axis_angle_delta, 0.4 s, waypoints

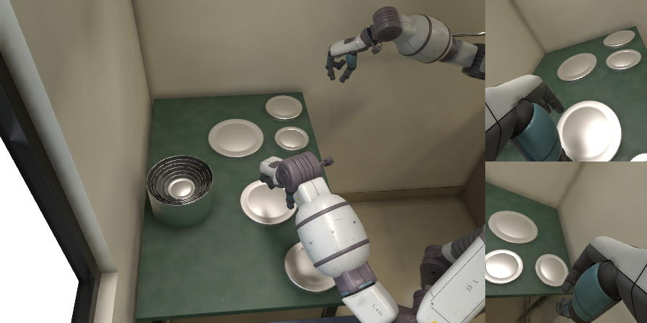R 602 -333 213, 1 0 -100, 100 0 1, 4, tips 21 41 153, 24 75 155, 8 54 93. L 618 191 138, -4 -9 -99, -87 49 -1, 68, tips 22 2 153, 21 -118 155, 8 -54 93. Base. Camera 358 992 1141, 29 -62 -72, -90 -43 0

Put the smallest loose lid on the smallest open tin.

right position: 0.0 0.0 0.0; rotation: -0.95 0.29 -0.12 0.1; gripper: 0.4; thumb: 0.1 -0.1 0.0; index: 0.0 0.0 0.0; middle: 0.0 0.0 0.0
left position: -11.4 -3.1 -3.8; rotation: -0.05 0.07 -1.00 19.5; gripper: 6.8; thumb: 0.0 0.0 0.0; index: 0.0 0.0 0.0; middle: 0.0 0.0 0.0
base: 0.0 0.0 0.0
